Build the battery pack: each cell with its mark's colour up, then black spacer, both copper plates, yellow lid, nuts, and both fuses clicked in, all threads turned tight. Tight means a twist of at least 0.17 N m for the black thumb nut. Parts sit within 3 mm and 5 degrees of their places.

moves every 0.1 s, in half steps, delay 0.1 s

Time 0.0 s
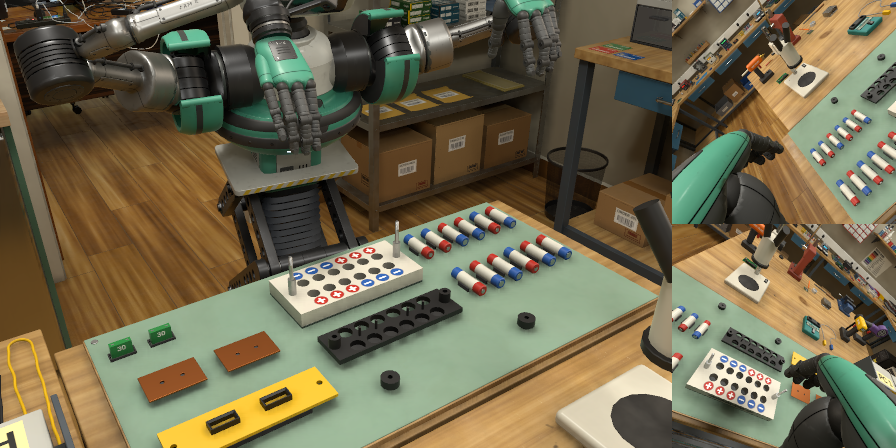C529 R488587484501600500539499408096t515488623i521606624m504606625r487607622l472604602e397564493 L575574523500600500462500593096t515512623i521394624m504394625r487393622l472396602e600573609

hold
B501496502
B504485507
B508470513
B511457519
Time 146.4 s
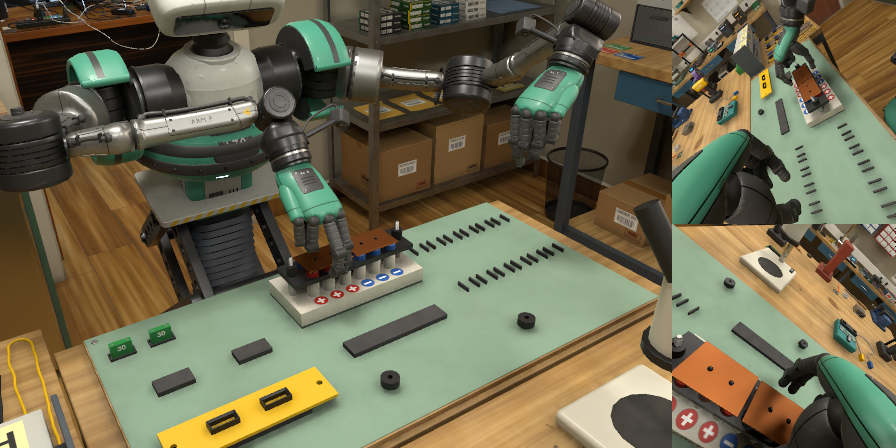C529 R497625456500600500554500416070t515504625i524589625m507589625r490540561l478540555e403578446 L576602487500600500574500567011t515471624i516435626m506457574r490460566l478461560e565597565

Rr500500502l500500503
R496490494r500500502l500500502
R492462476r500500502
R486436453r500500502
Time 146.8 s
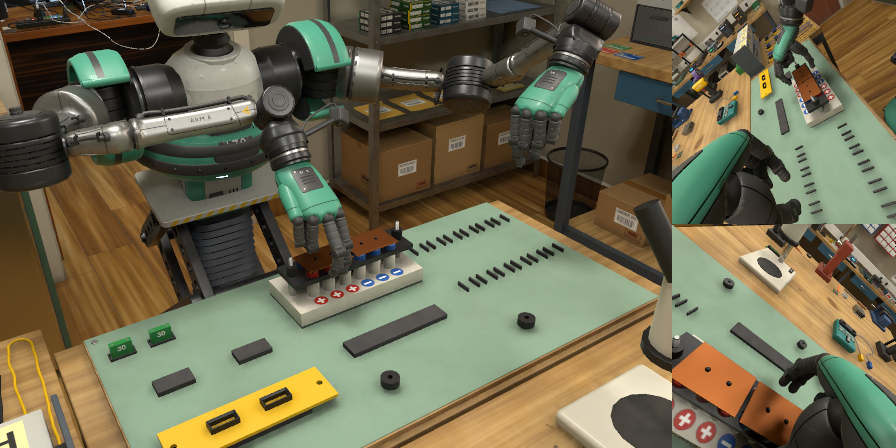C529 R496622454500600500554500416070t515504625i524589625m507589625r490540564l478540558e401577446 L576602487500600500574500567011t515471624i516435626m506457574r490460566l478461560e565597565

R478436433r500500502l501500501e462480504
R472448417e456488503
R470466407l500499501e461496503
R469480402
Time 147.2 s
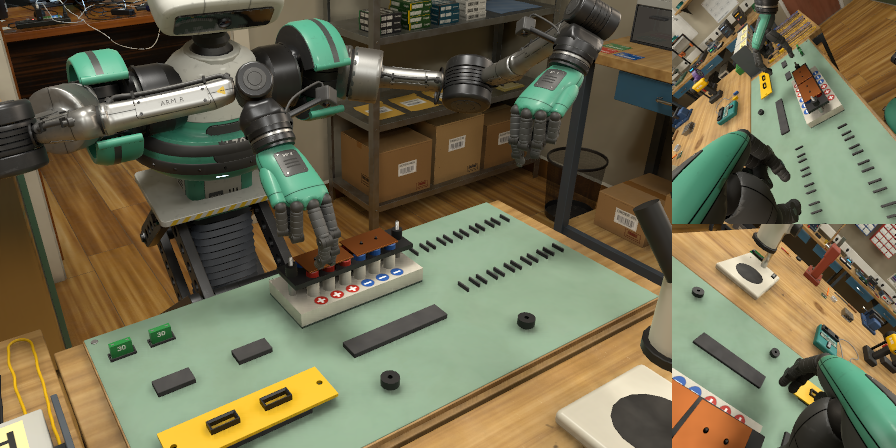C529 R491611438500600500554500416070t515504625i524589625m507589625r490540566l479539559e393575447 L575602487500600500574500567011t515471624i516435626m506457574r490460566l478461560e565597565

R469490402
R469500402
R469506402
R468514403
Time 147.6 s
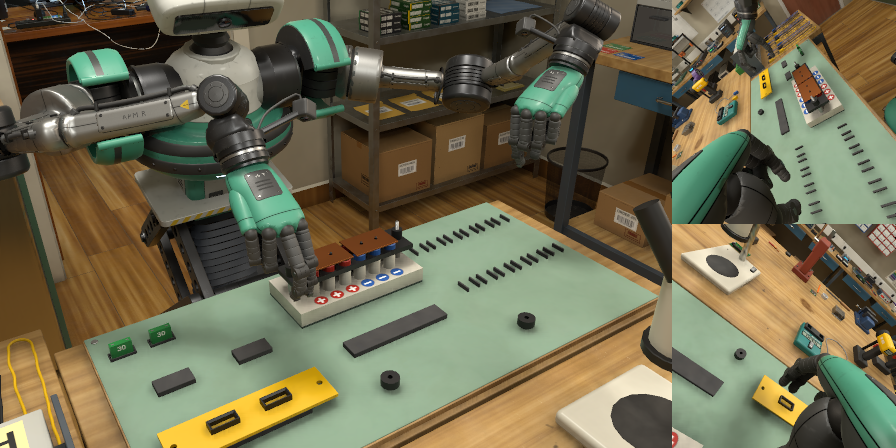C529 R485610417500600500554500416070t515504625i524589625m507589625r490540566l478539560e387578447 L576602487500600500574500567011t515471624i516435626m506457574r490460566l478461560e565597565

R470528409
R473546420e489516499
R479562434499502497500
R482574446
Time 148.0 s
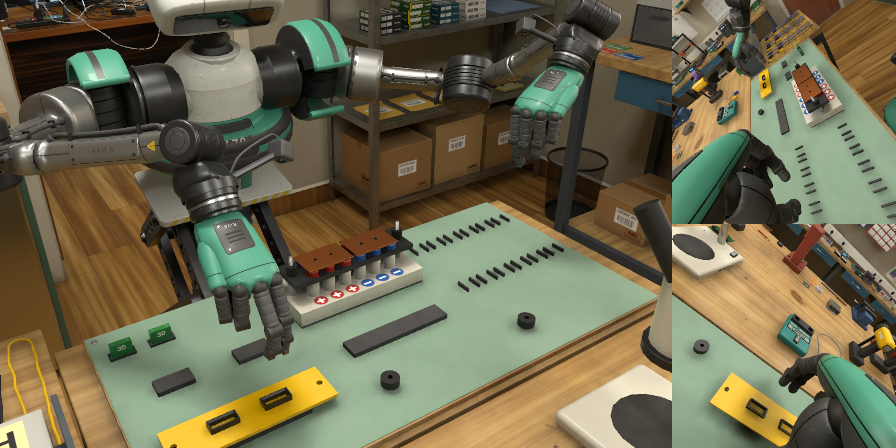C529 R479619399501600500554500416070t515504625i524589625m507589625r490540566l478539560e385582447 L576602487500600500574500567011t515471624i516435626m506457574r490460566l478461560e565597565

R484582456
R488576465
R495544484
hold
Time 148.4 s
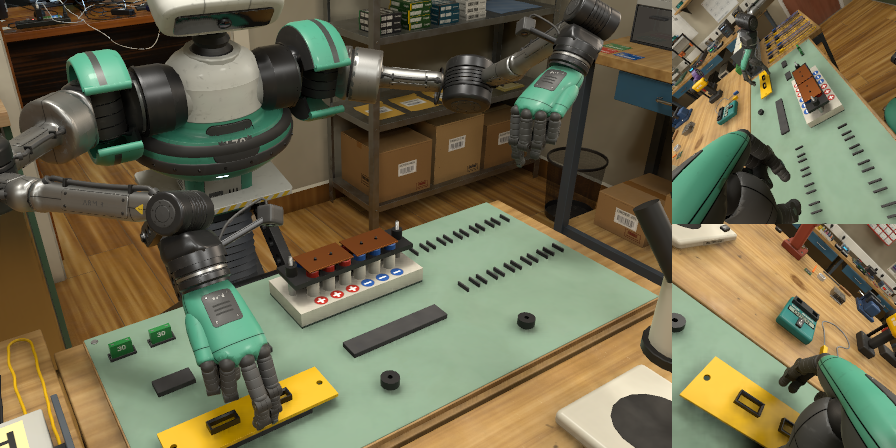C529 R477634392501600500553500415070t515504625i524589625m507589625r490540566l478539560e384588446 L576602487500600500574500567011t515471624i516435626m506457574r490460566l478461560e565597565

R501498503
hold
R500500500
hold
R500514500
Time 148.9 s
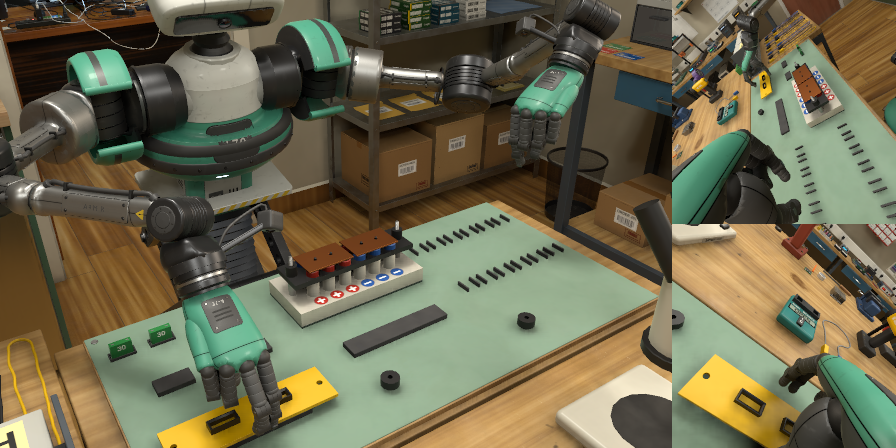C529 R477634392501600500553499415070t515504625i524589625m507589625r490540566l478539560e384588446 L576602487500600500574500567011t515471624i516435626m506457574r490460566l478461560e565597565

R499530502
R499530502499502502500
R499514502
hold
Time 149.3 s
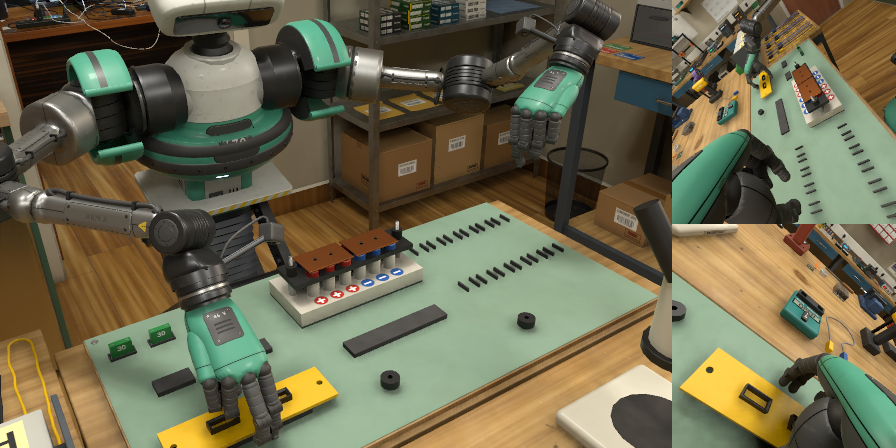C529 R477639392501600499553499415070t515504625i524589625m507589625r490540566l478539560e384590446 L576602487500600500574500567011t515471624i516435626m506457574r490460566l478461560e565597565

hold
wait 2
Rt500503500i500496500m500496500
Rt500504500i500495500m500495500
Rt500504500m500495500
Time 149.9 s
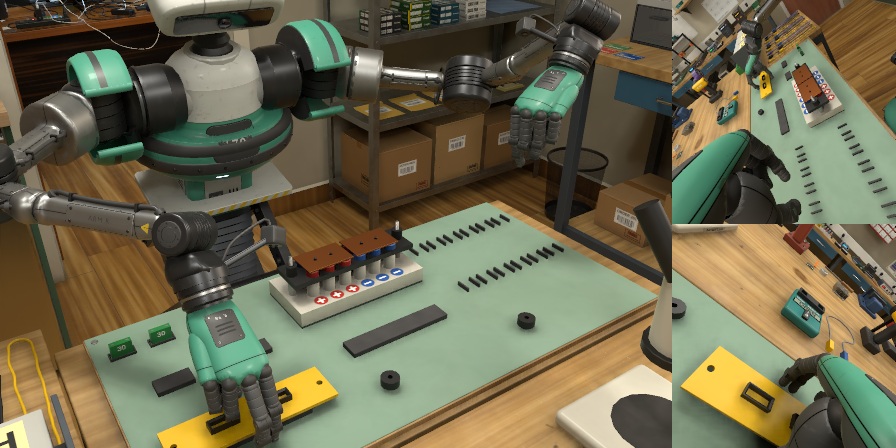C529 R477639392501600499553499415067t515505625i524587625m507587625r490540566l478539560e384590446 L576602487500600500574500567011t515471624i516435626m506457574r490460566l478461560e565597565

Rt500504500i500495500m500495500
Rt500504500i500495500m500495500
Rt500504500i500495500m500495500
Rt500504500i500495500m500495500
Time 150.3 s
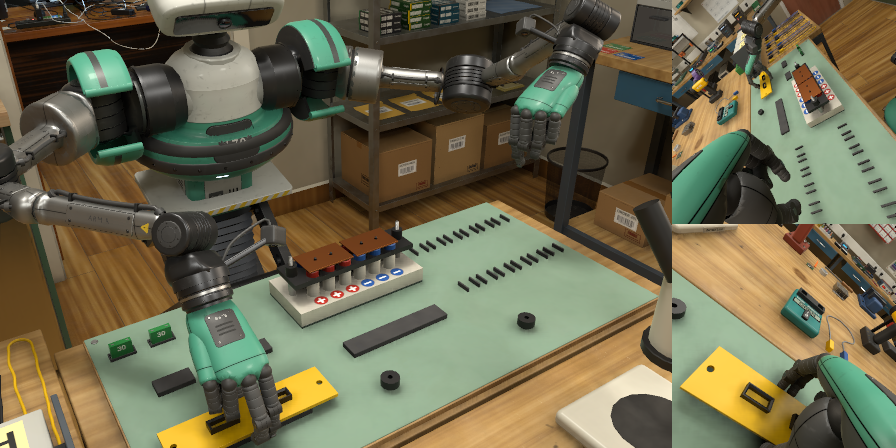C529 R477639392501600499553499415056t515510625i524581625m507581625r490540566l478539560e384590446 L576602487500600500574500567011t515471624i516435626m506457574r490460566l478461560e565597565

Rt500502500i500499500m500499500
Rt501511499i500496499m500496499r500500498l501501498
Rt501521498i499492499m499492498r500500497
R501492503t501524496i499489498m499489497l501501497
R504470506i499489499r500500497e500482500
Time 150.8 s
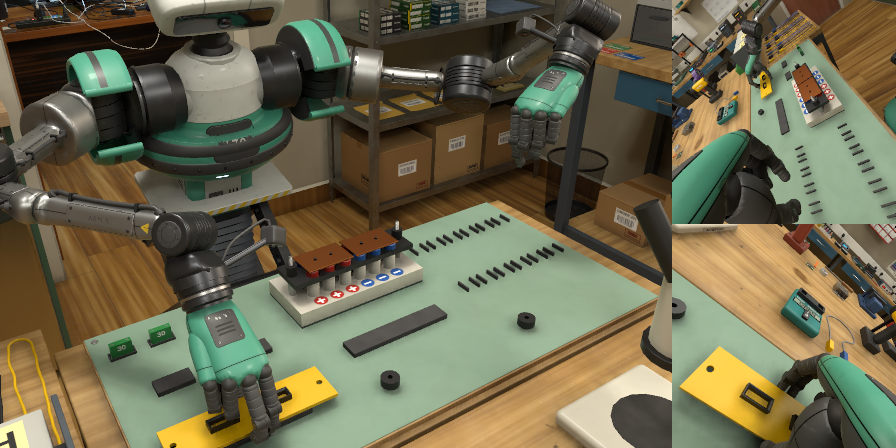C529 R477639392500600499553499415053t515512624i523580625m506580625r490540563l479540557e384590446 L576602487500600500574500567011t515471624i516435626m506457574r490460566l478461560e565597565

R507444517t501524496i499487498m500487497r500500497l500500498
R515422537r500500497l500500498
R522414555r500500497l500500498
R526414564
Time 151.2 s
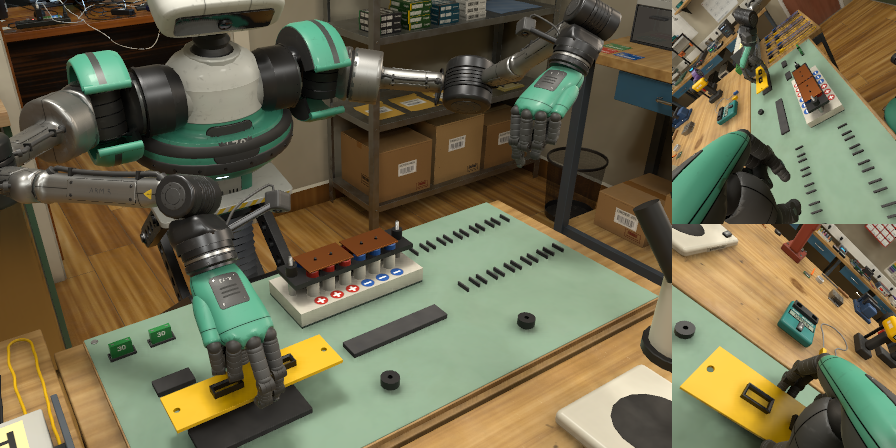C529 R480624399501600499553499415052t515512624i523579625m506579625r490540560l479540555e385584446 L576602487500600500574500567011t515471624i516435626m506457574r490460566l478461560e565597564

R530422571r500501497l500501498e514462503
R532436579
R537454588
R539474596502498501500r500501499l500501498
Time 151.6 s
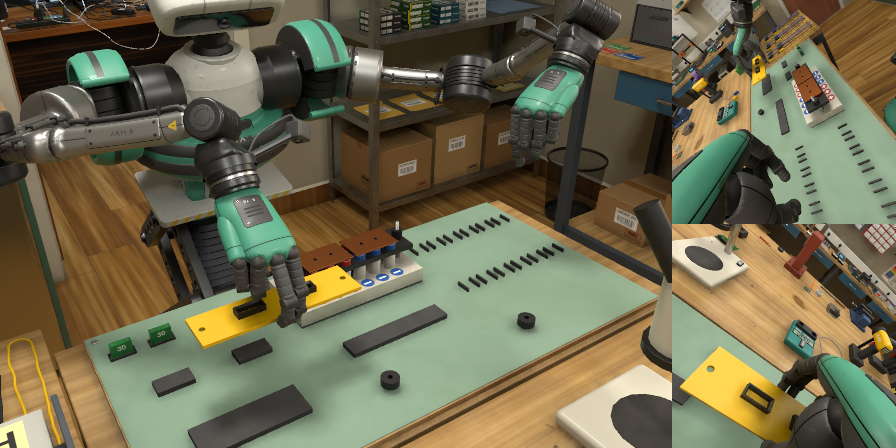C529 R486611416501600499553499415052t515512624i523579625m506579625r490541557l478541553e389578447 L576602487500600500574500567011t515471624i516435626m506457574r490460566l478461560e565597565

R540486598
R540494598e538482501
R540498598r499501499e546480503
R541500601e552484504
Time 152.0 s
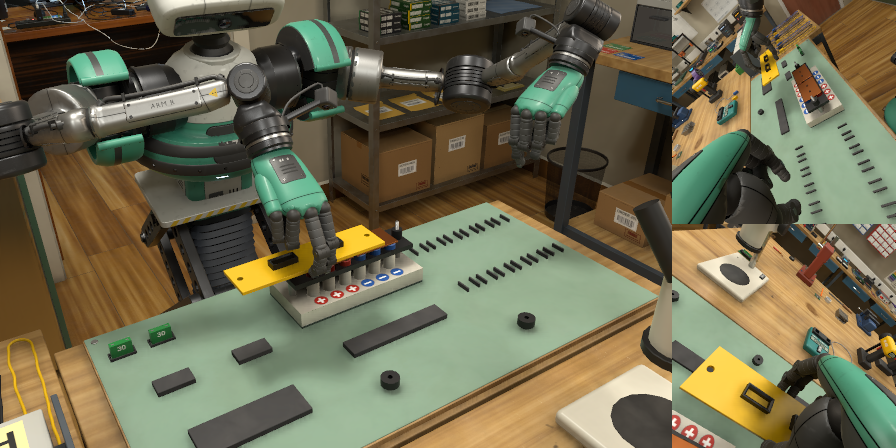C529 R495610437500600500553499415052t515512624i523579625m506579625r490542556l478542551e397574447 L576602487500600500574500567011t515471624i516435626m506457574r490460566l478461560e565597564

R541504601e555486505
R539514596e557492506
R534526584e555498507
R525538562e542506505
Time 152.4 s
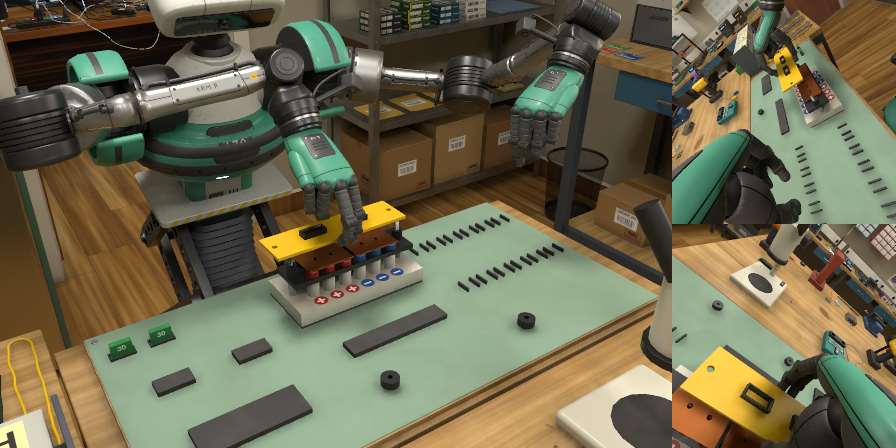C529 R503613457500600500553500415052t515512624i523579625m506579625r490542556l478542551e409572448 L576602487500600500574500567011t515471624i516435626m506457574r490460566l478461560e565597564

R516538539
R506524519
R500508504501500498500
hold
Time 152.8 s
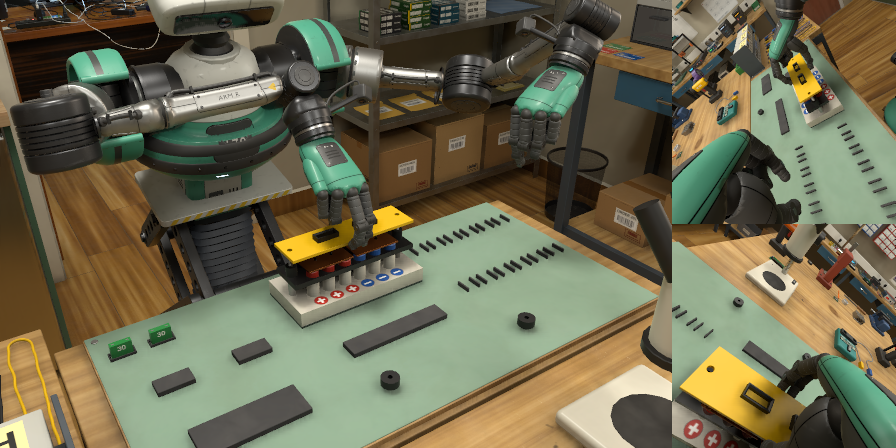C529 R505618462501600500553500415052t515512624i523579625m506579625r490542556l478542551e413574449 L576602487500600500574500567011t515471624i516435626m506457574r490460566l478461560e565597565

hold
hold
R500504500499500502500
R500508500
R500510500
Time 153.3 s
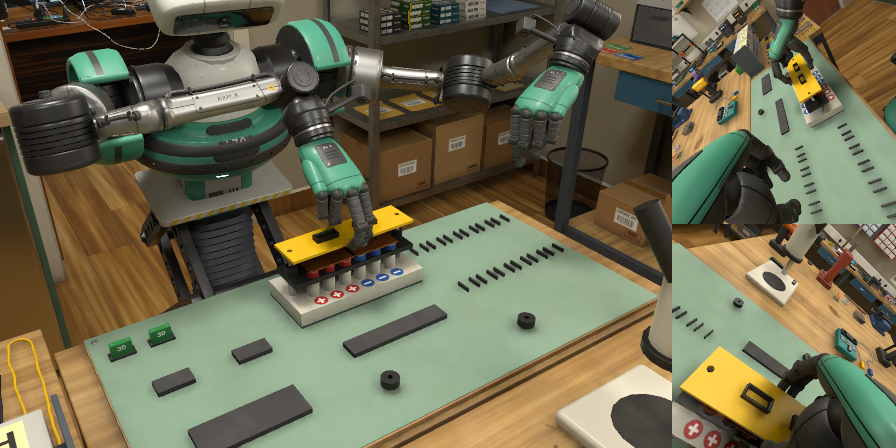C529 R505619462500600500553500415052t515512624i523579625m506579625r490542556l478542551e413574448 L576602487500600500574500567011t515471624i516435626m506457574r490460566l478461560e565597565

R500510500
R500514500
R500516500
R499512502
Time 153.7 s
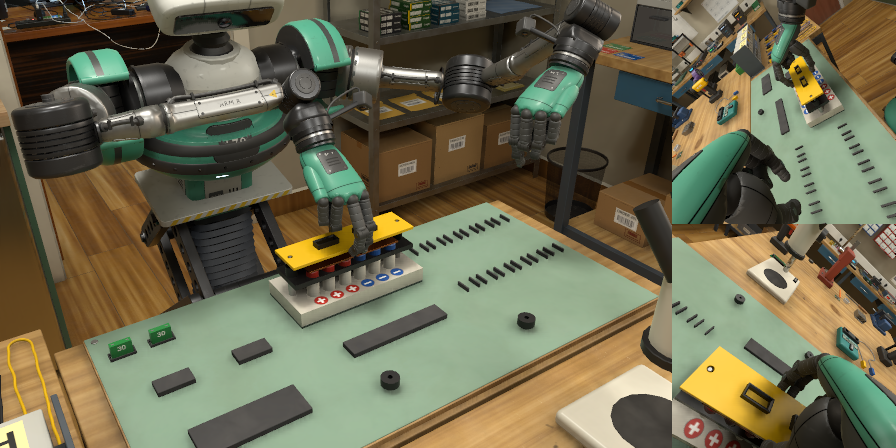C529 R505622462500600500553500415052t515512624i523579625m506579625r490542556l478542551e413576448 L576602487500600500574500567011t515471624i516435626m506457574r490460566l478461560e565597565

R499508502
hold
hold
R500500500
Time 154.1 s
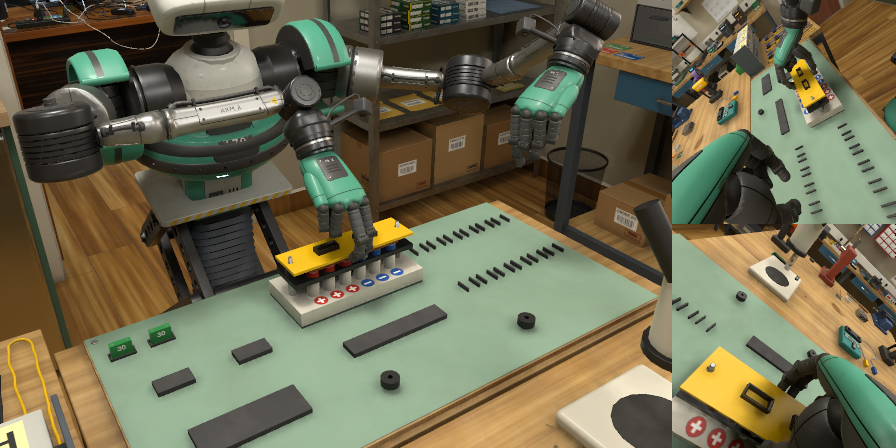C529 R505623462500600500553500415054t515511625i523580625m506580625r490543556l478542551e413576448 L576602487500600500574500567011t515471624i516435626m506457574r490460566l478461560e565597565

hold
Rt501518498i499491499m500490498r500501500
Rt500506500i500497500m500497500r500501500
Rt500499500i500501500m500501500r500499500
Rt500499500i500501500m500501500r500499500
Rt500499500i500502500m500502500
Rt500498500i500502500m500502500
Rt500495500i500506500m500506500r500500501l500499501
Rt500494500i500507500m500507500r500498503
Rt500496500i500506500m500506500r500499506l501498505
